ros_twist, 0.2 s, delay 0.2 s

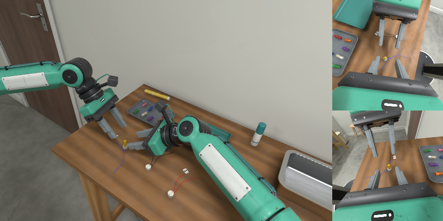R 549 57 64, -15 83 -54, 98 18 0, 45. L 536 121 84, 10 -56 -83, -99 -17 0, 45. Camera 193 -257 578, 66 40 -64, 55 -83 5

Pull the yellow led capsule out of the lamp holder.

right_twist: {linear: {x: -0.005, y: 0.066, z: -0.071}, angular: {x: 0.00, y: 0.00, z: 0.00}}
right_gripper: {position: 0.045}
left_twist: {linear: {x: 0.005, y: 0.000, z: -0.028}, angular: {x: 0.00, y: 0.00, z: 0.00}}
left_gripper: {position: 0.038}
